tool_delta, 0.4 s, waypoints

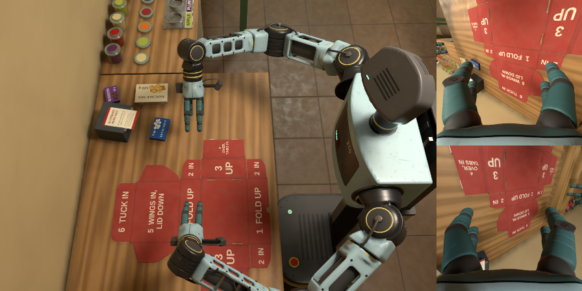R -104 1125 678, 0 80 -59, 0 -59 -80, 112, tips 19 -66 131, 19 66 131, -19 66 131, -19 -66 131. L -98 1129 325, 0 83 56, -1 56 -83, 112, tips 19 66 131, 19 -66 131, -19 -66 131, -19 66 131. Base. Camera 2184, -2 89 46, 100 3 0

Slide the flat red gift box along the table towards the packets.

R556508628557501499500i500500500m500500500r500500500 L565556604433499500500i500500500m500500500 B500500500
